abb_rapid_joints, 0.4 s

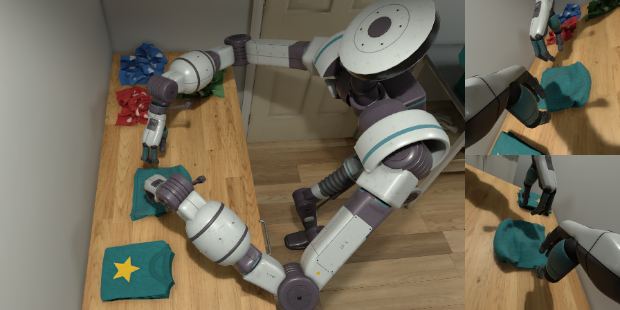R joints 83 48 -54 101 77 -65 -13, 749 -164 903, -1 1 -100, 56 83 0, 36, tips 21 29 153, 30 86 155, 6 87 155. L joints 74 28 -38 101 60 -81 -11, 751 48 907, 0 0 -100, -55 84 0, 36, tips 21 -30 153, 30 -86 154, 6 -86 154. Torso joints 427. Base. Camera 710 720 2019, -17 -59 -79, -98 20 5
T_ROB_R: MoveAbsJ [83.0,48.3,-54.3,101.4,77.4,-65.4,-12.9], vmax, fine, tool0;
T_ROB_R: g_MoveTo 36.5;
T_ROB_R: Set_thumb [20.9,29.4,153.3];
T_ROB_R: Set_index [29.6,86.1,154.6];
T_ROB_R: Set_middle [5.8,86.5,154.6];
T_ROB_L: MoveAbsJ [73.7,28.4,-38.5,100.9,59.8,-81.3,-10.5], vmax, fine, tool0;
T_ROB_L: g_MoveTo 36.1;
T_ROB_L: Set_thumb [21.5,-29.6,152.9];
T_ROB_L: Set_index [29.7,-86.0,154.3];
T_ROB_L: Set_middle [5.8,-86.2,154.4];
Set_torso [426.6];
Set_base [0.0,0.0,0.0];

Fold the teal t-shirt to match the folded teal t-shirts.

T_ROB_R: MoveAbsJ [86.2,44.3,-53.8,89.2,88.6,-71.0,-35.9], vmax, fine, tool0;
T_ROB_R: Set_thumb [21.1,29.9,153.3];
T_ROB_R: Set_index [29.6,86.2,154.6];
T_ROB_R: Set_middle [5.8,86.6,154.6];
T_ROB_L: MoveAbsJ [78.1,27.2,-38.3,90.0,70.3,-82.6,-29.7], vmax, fine, tool0;
T_ROB_L: g_MoveTo 35.9;
T_ROB_L: Set_thumb [21.6,-29.5,152.9];
T_ROB_L: Set_middle [5.9,-86.3,154.4];
